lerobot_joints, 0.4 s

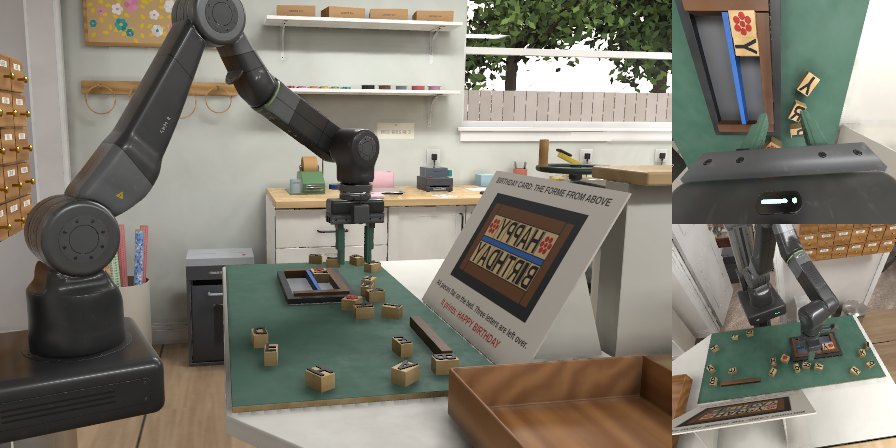R joints -11 42 79 0 59 -67, 596 40 86, 0 1 -100, 98 -21 0, 46. Torso joints 482. Camera -27 -1054 355, 46 87 -16, 88 -47 0
{"j1.pos": -11.0, "j2.pos": 41.6, "j3.pos": 79.1, "j4.pos": 0.4, "j5.pos": 59.1, "j6.pos": -67.0, "grip.pos": 42, "t1.pos": 482.5}

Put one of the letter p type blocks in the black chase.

{"j1.pos": -4.4, "j2.pos": 43.7, "j3.pos": 77.5, "j4.pos": 0.1, "j5.pos": 58.8, "j6.pos": -76.7, "grip.pos": 42, "t1.pos": 482.5}
